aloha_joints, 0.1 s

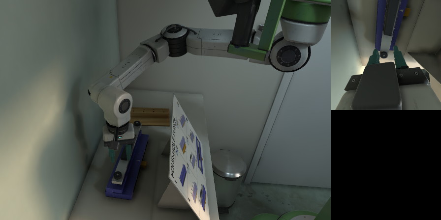R joints -5 87 -107 77 -89 73 -51, 709 384 153, 0 0 -100, -72 -69 0, 42. Torso joints 506. Base. Camera 303 832 769, 39 -72 -57, -86 -51 5
[-0.093, 1.516, -1.874, 1.340, -1.554, 1.266, -0.894, 0.45, 0.506, 0.000, 0.000, 0.000]

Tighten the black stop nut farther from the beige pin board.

[-0.156, 1.506, -1.866, 1.291, -1.551, 1.272, -1.263, 0.45, 0.506, 0.000, 0.000, 0.000]
